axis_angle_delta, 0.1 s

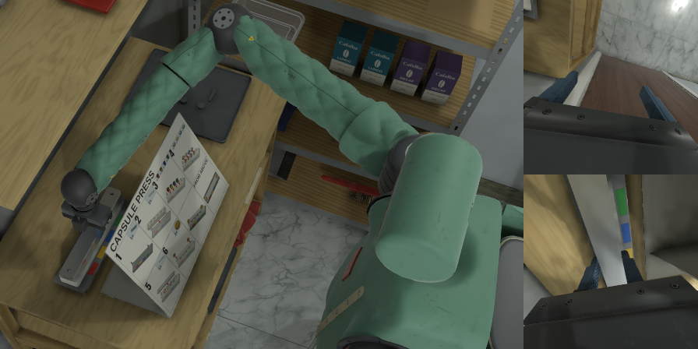R 781 -137 69, -1 0 -100, -100 7 1, 37. L 887 232 208, 0 0 -100, 0 100 0, 110. Base. Camera 287 568 1635, 7 -54 -84, -96 -27 10

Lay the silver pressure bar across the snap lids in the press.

right position: 0.0 0.0 -0.4; gripper: 0.0
left position: 0.0 0.0 0.0; rotation: 0.97 -0.21 -0.10 0.1
base: 0.0 0.0 0.0
